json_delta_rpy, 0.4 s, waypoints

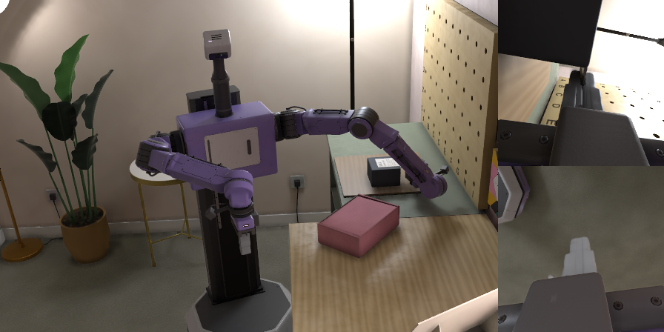R 610 -104 137, 0 0 -100, 100 -4 0, 0. L 213 661 85, -100 9 0, 0 0 100, 4. Base. Camera 2000 -428 1063, -88 23 -42, 29 95 -8

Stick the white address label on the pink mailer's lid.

{"right": {"position": {"x": 0.1, "y": -0.1, "z": -0.1}}, "left": {"position": {"x": -0.7, "y": -1.9, "z": 21.1}, "rotation": {"roll": 8.1, "pitch": -3.1, "yaw": -0.2}, "grip": 0.00}}
